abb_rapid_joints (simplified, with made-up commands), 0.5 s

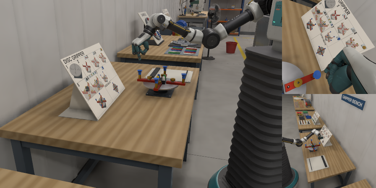R joints 49 14 66 22 -80 -18, 658 -326 1010, 0 0 -100, 98 22 0, 0, tips 21 44 80, 17 49 125, 6 43 74, -10 40 66, -23 38 60. Torso joints 412. Base. Camera 1010 991 1327, -25 -90 -36, -97 26 1
MoveAbsJ [49.4,14.2,65.6,21.8,-79.5,-17.5], v10, fine, tool0;
g_MoveTo 0.0;
Set_thumb [21.2,44.4,80.3];
Set_index [17.0,48.7,124.8];
Set_middle [6.5,43.4,74.2];
Set_ring [-9.7,39.9,66.3];
Set_little [-22.6,38.3,59.9];
Set_torso [411.9];
Set_base [0.0,0.0,0.0];

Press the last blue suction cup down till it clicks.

MoveAbsJ [43.0,15.8,87.9,23.4,-94.2,-10.2], v200, fine, tool0;
Set_thumb [21.2,44.5,80.4];
Set_index [17.1,47.4,124.7];
Set_middle [6.5,43.3,74.2];
Set_ring [-9.7,39.9,66.2];
Set_little [-22.2,38.3,60.5];
